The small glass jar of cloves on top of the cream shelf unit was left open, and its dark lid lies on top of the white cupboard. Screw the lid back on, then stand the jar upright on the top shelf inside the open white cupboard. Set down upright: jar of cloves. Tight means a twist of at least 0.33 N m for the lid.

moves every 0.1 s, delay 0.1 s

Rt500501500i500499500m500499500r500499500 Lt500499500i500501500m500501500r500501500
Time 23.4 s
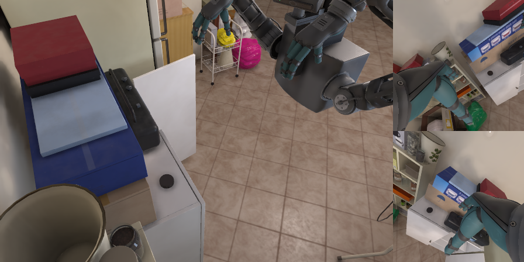C547 R516628473500600501410500456096t515488623i521606624m504606625r487607622e534618568 L570613407500600500590500544096t515512623i521394624m504394625r487393622e666614401

R500502499t500512501i500488501m500488500r500488500 L499502498501499501500t500491501i500509501m500506500r500507500
R500506498500499500500t500512501i500486501 L498506495502498503500t500486503i500509502r500508500
R501513496500497500500t500513501i500488501m500488500r500489500 L497513490503496507500t500493501i500506501m500505500r500505500
R501518495500496500500t500506500i500495500m500495500 L495519486505493510500i500503500m500505500r500505500
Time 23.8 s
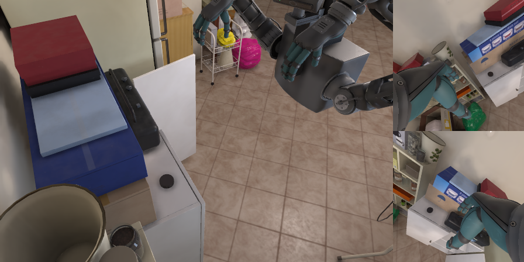C547 R516631473500600501411500455077t515501624i521592626m504594625r487594622e533619569 L569615405496600502589503546084t515501625i521403626m504400625r488401622e668616399

R502523493500494500500t500504500m500495500r500495500 L493524481506491512500i500500499m500501500
R502528492500493500500t500508500i500496500m500498500r500497500 L492528478507490514500t500485501i500507501m500505500
R502533490500493500500t500502500i500501500m500499500 L492531477508490515500t500499500i500501500m500501500
R502537489500492500500t500499500i500501500m500499500 L491532477508490516500t500489500i500507500m500505500
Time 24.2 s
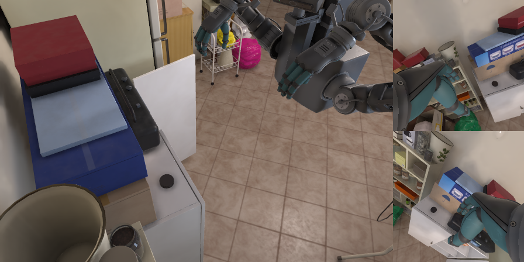C547 R517642470499600501415500447066t515508624i521588626m504590625r488590622e529623570 L565626397477597510580513558073t515494626i521408626m504404625r488404622e675627391

R502538488500492500500e490512502 L491531477508490516500t500508499i500497499m500501500
R502538489500491500500e490512502 L491531477508490516500
R503538488500491500500e490513500 L492532477508489515500m500499500
R502538489500491500500e489515499 L491532477508489515500i500498500
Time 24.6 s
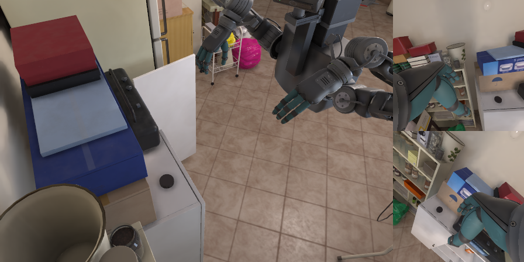C547 R518657465499600501422500437069t515505624i521590626m504589625r488590622e525628570 L561638389454588516567522571080t515501625i521406625m504405625r488404622e679645381

R502538488500492500500e490514498 L491532477508489515500
R502538489499492499500 L491532478508490515500
R502538488500492499500 L491533479508490515500
R502538489500492500500 L490533479508489516500e471591487
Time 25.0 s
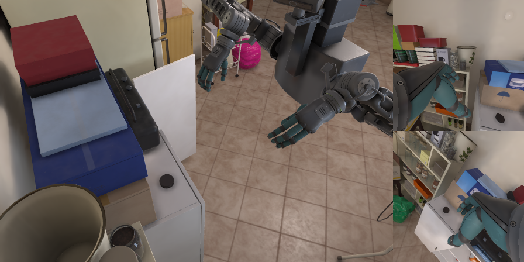C547 R519672460500600501430500428070t515505624i521590626m504589625r488590622e521634569 L556651380435574518551526582082t515502625i521405625m504405625r488404622e674674372

R503538488500491500500 L489532478508488515500e475579498
R502538489499491500500 L489530478507487513500
R502539489500491500500 L487526480506485512500
R502538488500492500500 L485522483506484511500
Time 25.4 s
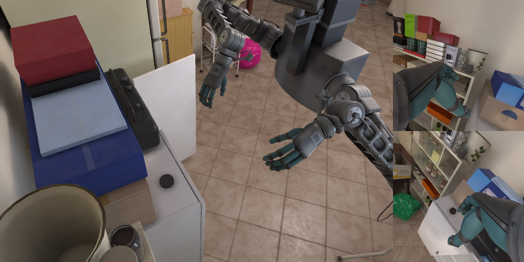C547 R520688456500600500440500420070t515505624i521590626m504589625r488590622e517640566 L551662372419557512531525592082t515502625i521405625m504405625r488404622e666699372

R503538488500492500500 L484519485506483510500
R502538488499491500500e494513491 L483515486505482508500
R502538489499491500500e494514491 L482512486505481507500e480492492
R502538489500492500500 L481510487505481506500
